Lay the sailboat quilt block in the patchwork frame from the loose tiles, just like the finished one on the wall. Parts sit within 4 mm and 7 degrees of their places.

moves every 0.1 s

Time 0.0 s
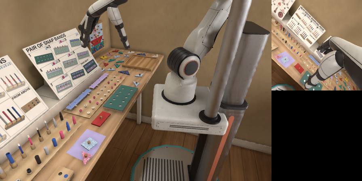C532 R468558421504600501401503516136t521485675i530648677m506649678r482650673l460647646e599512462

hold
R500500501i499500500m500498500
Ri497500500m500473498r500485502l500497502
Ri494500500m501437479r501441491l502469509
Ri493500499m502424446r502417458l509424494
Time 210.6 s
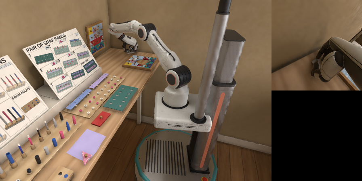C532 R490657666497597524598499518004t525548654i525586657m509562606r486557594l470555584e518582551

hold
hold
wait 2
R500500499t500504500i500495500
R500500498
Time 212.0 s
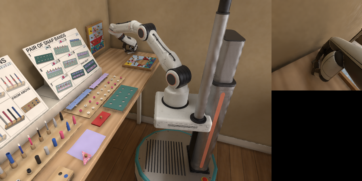C532 R490657666497597524598499518000t525551654i526581657m509562600r486558589l470557580e518581551

R501487499
R501479499500498500500
R501475497500495500500
R503475494500490500500
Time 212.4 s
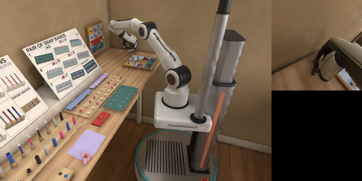C532 R490650666496597524598499521000t525551655i526580657m509562599r486558588l470557579e520578549

R505479490500484500500
R508486486500478501500
R509493482500474501500
R510497480500471500500
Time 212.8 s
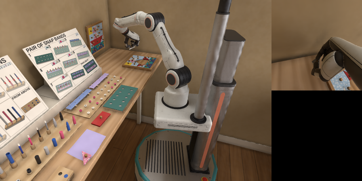C532 R491644660488597521586499551000t525551655i526580657m509562599r486558588l470557579e530561537

R510499478500468500500t500503499i500499500m500500499r499500499
R510499478500467501500
R508498480501470501500
R507498484501475501500
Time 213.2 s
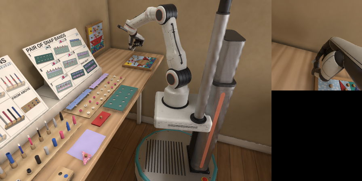C532 R492644651480597514554499584000t524551655i526580657m509562599r486558588l469557579e544549523

R506499486500479501500
R506499489499482501500
R505499490499484500500
R504499491500485500500
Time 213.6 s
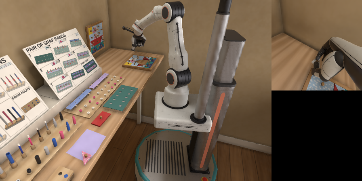C532 R493644645477597507528499596000t524551655i526581657m509562599r486558588l469557579e550546516

R504498492500486501500
R504499492500487501500
R503499492500488501500
R503500492500488500500
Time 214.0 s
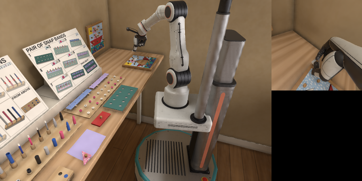C532 R494644640476597503508499600000t524551655i526580657m509562599r486558588l469557579e553545513

R503499493500488500500
R503499493499488501500
R503499493499488501500
R503499493500489501500
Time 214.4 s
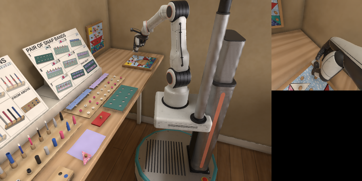C532 R495644637476597499492499600000t524551655i526580657m509562599r486558588l469557579e555544513

R503499492500489501500
R503500492500488500500
R502500492500487500500
R503499492499486500500
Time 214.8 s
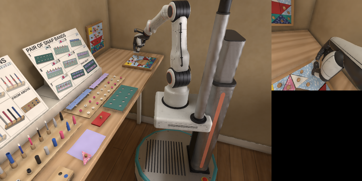C532 R496644632477597494472499596000t524551655i526580657m509562599r486558588l469557579e557544512

R503499491499486501500
R504500491499485501500
R504500490500483500500
R504499489500481500500
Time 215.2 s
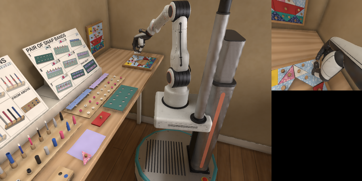C532 R497644627479597489451499587000t524551655i526580657m509562599r486558588l469557579e558544515

R504499487499480501500
R506500486499477501500
R506500484499474500500
R507500482499471500500
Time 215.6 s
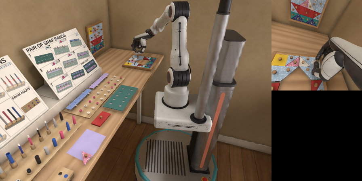C532 R500644621482597484428498569000t524551655i526580657m509562599r486558588l469557579e559546520

R507500480499468500500
R507500479498466500500
R507500479498465499500
R507501480498468499500
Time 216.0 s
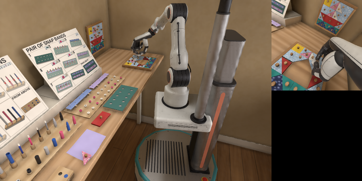C532 R505644609494597478402498521000t524551655i526581657m509562599r486558588l469557579e558550529

R506501481498472499500
R505506485497478499500
R503513491497485499500
R502517495498492499500
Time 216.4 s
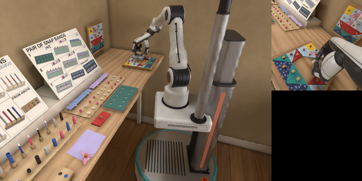C532 R508647603501597477401499488000t524551655i526580657m509562599r486558588l469557579e556554536

R501514497
R501509498499499499500
hold
R500500499
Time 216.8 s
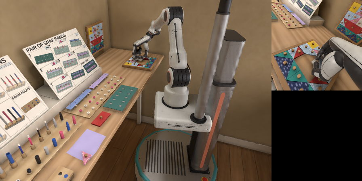C532 R509651602503597476401499485000t524551655i526580657m509562599r486558588l469557579e556555538

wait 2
R499500499
R499501498
R499503498
R499505498
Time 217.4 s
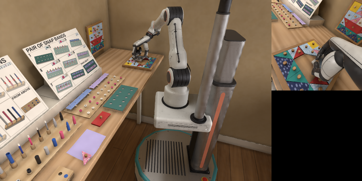C532 R508652602503597475401499485000t524551655i526580657m509562599r486558588l469557579e556555539

R499505500
R497503502
R497501502
R499501500
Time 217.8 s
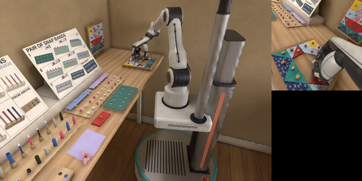C532 R507654603503597475401499485000t524551655i526581657m509562599r486558588l469557579e555556540

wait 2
Rt501502499
Rt500501500i500499500
Rt500499500i500501500
hold
Rt500498500i500502500
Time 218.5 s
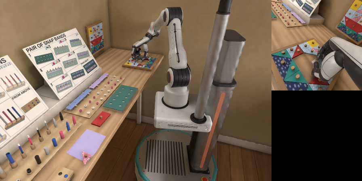C532 R507654603503597475401499485001t524550655i526582658m509562599r486558588l469557579e555556540

Rt500497500i500502500
Rt500497500i499503500
Ri499503499m500500503r500500502l500499502
Rr500500503l500500502
Rm500499504r500500503l500500502
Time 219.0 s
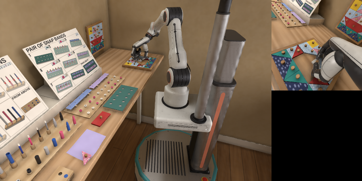C532 R507654603503597475401499485005t524547654i525586657m509562601r486558590l469556581e555556540

Rm500500503r500500503l501500502
R500495499t500501500m500500503r500500503l501500502
R500489499m500501503
R497479496i500499500l501499502
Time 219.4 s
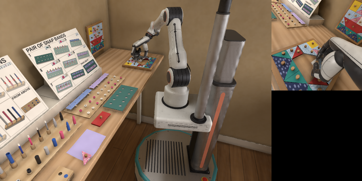C532 R507652603503597475401499485005t524548655i525586657m509561604r486558593l470556583e555556539

R493470490500501500500
R484464482501503500500
R474460474501504500500
R465461465501505500500
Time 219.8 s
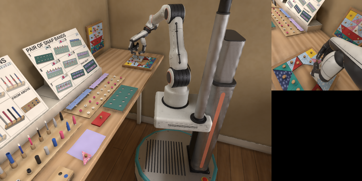C532 R500637596502597477401499489004t524548655i525586657m509562605r486558594l470555585e555550528

R459464458501507501500
R459473453502507501500
R461483450502507501500
R463492447502508501500
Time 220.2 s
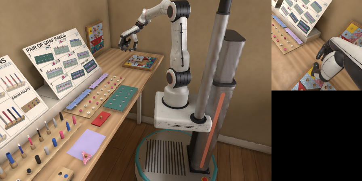C532 R482626577500598479400500499004t524548655i525586657m509562605r486558594l470555585e556543507

R464498445502508501500
R464500444502509501500
R465501444502509501500
R467501444502508501500
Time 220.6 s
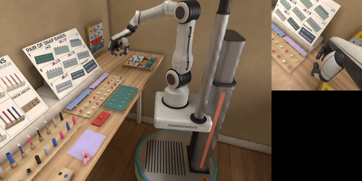C532 R466626553498598482401501512004t524548655i525586657m509562605r486558594l470555585e564541490

R467500442502508501500
R469499442502508502500
R472499442502508502500
R476500446502508501500
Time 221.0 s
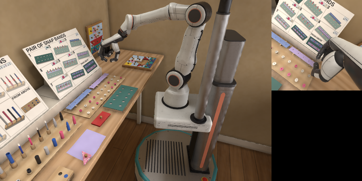C532 R452626529497599486403500524004t524548655i525586657m509562605r486558594l470555585e575543483

R479499449501507501500
R482499452501507501500
R484499453501506501500
R485500453501506501500
